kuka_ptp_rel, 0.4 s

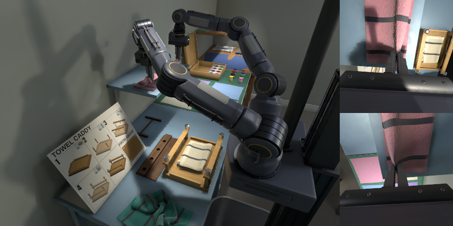R joints 27 43 47 50 -51 98 -85, 579 -358 401, 1 0 -100, 100 0 1, 5. L joints -8 68 71 40 -69 103 -46, 589 -35 402, 0 -17 -99, -100 1 0, 4. Torso joints 593. Base. Camera 125 781 794, 34 -77 -54, -91 -41 0

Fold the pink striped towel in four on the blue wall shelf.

R: PTP_REL {A1 -2.61, A2 0.01, A3 -0.08, A4 -5.47, A5 -0.82, A6 -0.42, A7 -1.91}
R: GRIP(6.8)
L: PTP_REL {A1 -4.17, A2 -1.05, A3 -2.06, A4 -7.39, A5 -2.36, A6 -0.71, A7 -5.02}
L: GRIP(0.7)
